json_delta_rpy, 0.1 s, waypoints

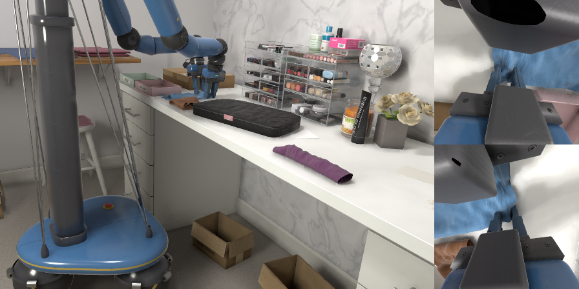R 545 75 766, 1 24 -97, 100 -1 0, 26. L 536 152 767, 0 -24 -97, -100 1 -1, 26. Base. Camera -372 -1405 1126, 52 79 -32, 84 -53 6

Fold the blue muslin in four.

{"right": {"position": {"x": -0.7, "y": -0.6, "z": -5.3}, "rotation": {"roll": -0.7, "pitch": -0.1, "yaw": -0.3}}, "left": {"position": {"x": 0.1, "y": 0.2, "z": -5.3}, "rotation": {"roll": 0.3, "pitch": 0.6, "yaw": -0.3}}, "base": {"forward": -0.1, "left": 0.5, "turn_left": 0.0}}
